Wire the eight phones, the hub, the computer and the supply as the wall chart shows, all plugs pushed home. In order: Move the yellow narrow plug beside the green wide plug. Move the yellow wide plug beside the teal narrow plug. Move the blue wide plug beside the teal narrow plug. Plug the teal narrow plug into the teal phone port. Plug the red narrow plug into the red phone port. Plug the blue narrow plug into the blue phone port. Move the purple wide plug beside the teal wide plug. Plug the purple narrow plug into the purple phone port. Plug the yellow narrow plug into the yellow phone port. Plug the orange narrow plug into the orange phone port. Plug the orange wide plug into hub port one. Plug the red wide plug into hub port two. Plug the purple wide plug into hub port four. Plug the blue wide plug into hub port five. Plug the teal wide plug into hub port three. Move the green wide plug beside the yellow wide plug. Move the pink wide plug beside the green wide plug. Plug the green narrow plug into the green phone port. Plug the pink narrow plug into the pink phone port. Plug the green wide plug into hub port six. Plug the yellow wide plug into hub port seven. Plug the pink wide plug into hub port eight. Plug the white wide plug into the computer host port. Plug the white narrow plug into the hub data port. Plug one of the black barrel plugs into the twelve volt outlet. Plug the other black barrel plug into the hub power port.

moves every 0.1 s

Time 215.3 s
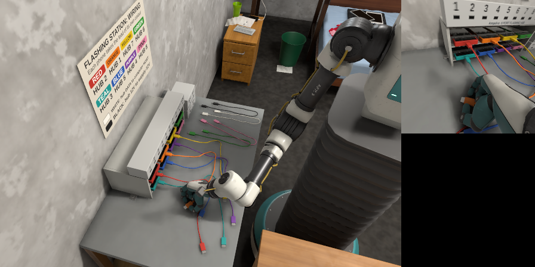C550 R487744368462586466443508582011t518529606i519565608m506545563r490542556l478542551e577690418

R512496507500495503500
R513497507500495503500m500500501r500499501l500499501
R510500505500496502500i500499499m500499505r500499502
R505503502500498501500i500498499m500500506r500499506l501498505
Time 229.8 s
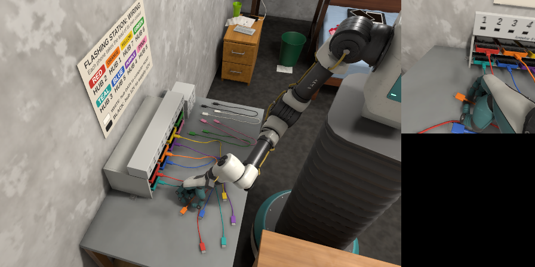C550 R487740366480587455414506550011t517528607i517566608m506543574r490540566l478539559e576689433

R496507499501509500500
R498509499501506500500
R500509499
R501505500500501500500
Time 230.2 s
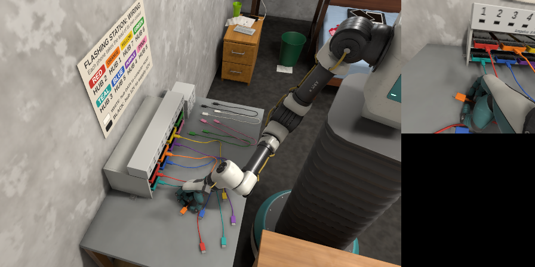C550 R486744366476587457417505556011t517528607i518565607m506543574r490540566l478539559e576690428

R501501500
hold
Ri500500501
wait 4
R501501500500500501500i499500501
R501501500500500502500
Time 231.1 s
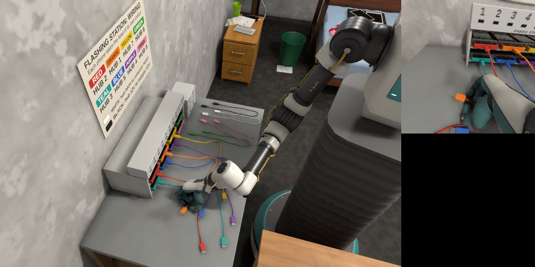C550 R486744366475587457417504556010t517528607i518564607m506543574r490540566l478539559e576690427

R502502500500500502500
R502502500500500502500i499501501
R502502500500500502500
R502502500500500502500
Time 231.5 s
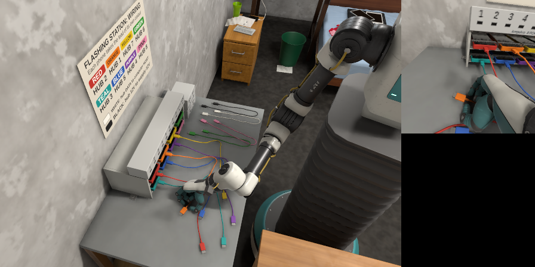C550 R486744366472586457417501556010t517529607i518565608m506543574r490540566l478539559e577690427

hold
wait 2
Rt500505500i500495500
hold
Ri501495500
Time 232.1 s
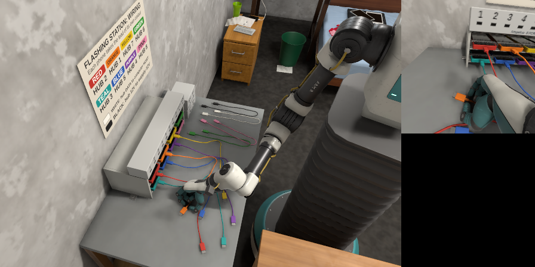C550 R486744366471586457417500556006t518532606i518562608m506543574r490540566l478539559e577690428

Ri501495500
Ri501495500
Rt499498500i500495500
Rt499496500i500495500
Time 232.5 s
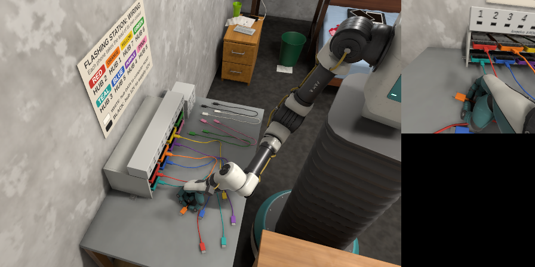C550 R486745366471586457417500556001t518534606i519556608m506543574r490540566l478539559e577690427

Ri500496500
Rt500499500i500500501
Rt500508498i501495497m500500499r500500499l501500499
Rt501515494i502489492m500500497r500500497l501500497
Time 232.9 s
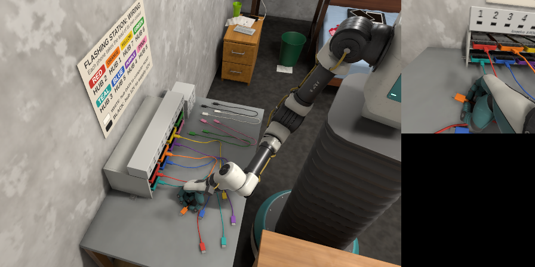C550 R486745366471586457417500556001t518532606i519553607m506543574r490540566l478539559e577690428

Rt502519490i504484489m500500497
Rt502518490i503484489m500500497r500500497l501500497
Ri503483488m500500497r500500497
Rt502518489m500500497l500500498
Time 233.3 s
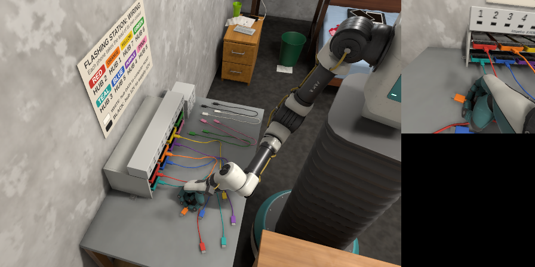C550 R486745366471586457417500556000t518537606i519552607m506543570r490540562l479539556e577690428

Rt502519488i504482487m500500497r500500497l500500498
Rm500500497l500500498
Rm500500497r500501497l500501498
hold
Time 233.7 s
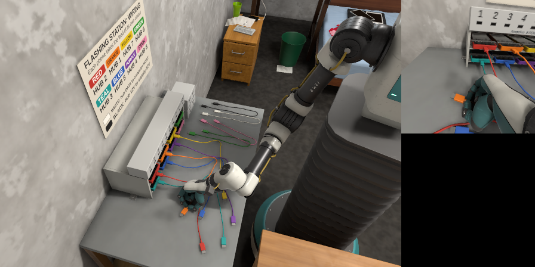C550 R486745366471586457417500556000t518537606i519552608m506543565r490540558l479540553e577690428

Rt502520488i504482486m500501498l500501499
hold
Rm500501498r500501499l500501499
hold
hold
